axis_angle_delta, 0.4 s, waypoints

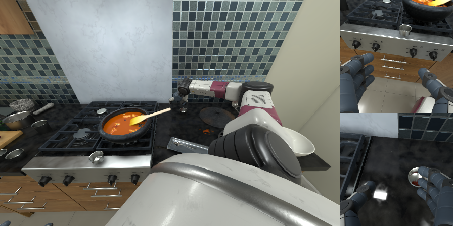R 484 -714 1049, 48 -41 -78, -66 -75 -1, 80, tips 0 -49 145, 23 48 147, 0 48 147, -23 47 147. L 442 102 1039, 56 -64 -53, -75 -66 0, 83, tips 0 51 145, 23 -50 147, 0 -50 147, -23 -50 147. Camera 92 -72 1471, 48 -67 -57, -81 -58 0

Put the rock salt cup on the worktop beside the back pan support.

right position: 3.8 12.3 8.2; rotation: 0.75 0.31 0.58 2.6; gripper: 8.0; thumb: 0.0 0.0 0.0; index: 0.0 0.0 0.0; middle: 0.0 0.0 0.0; ring: 0.0 0.0 0.0
left position: 0.0 0.0 0.0; gripper: 8.4; thumb: 0.0 0.0 0.0; index: 0.0 0.0 0.0; middle: 0.0 0.0 0.0; ring: 0.0 0.0 0.0
